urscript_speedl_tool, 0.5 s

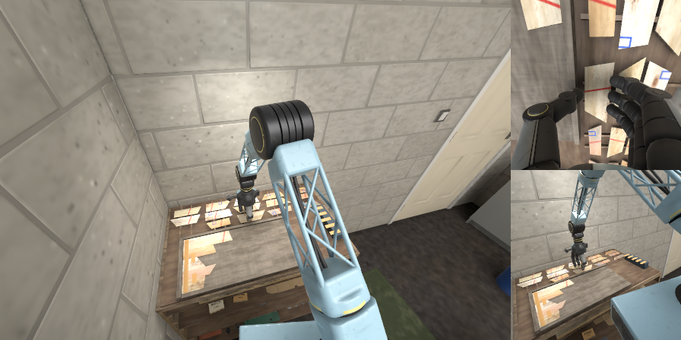R -43 815 676, 0 100 1, -24 -1 97, 43, tips 0 -35 176, 30 32 178, 0 32 178, -30 32 178. Base. Camera 886, 0 61 79, 100 0 0

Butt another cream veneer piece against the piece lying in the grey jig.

speedl(in_tool([-0.026, 0.015, 0.007, 0.01, 0.01, 0.01]), a=5)
rq_move(182)
set_thumb([0.000, 0.000, 0.000])
set_index([0.000, 0.000, 0.000])
set_middle([0.000, 0.000, 0.000])
set_ring([0.000, 0.000, 0.000])
set_base([0.000, 0.000, 0.000])
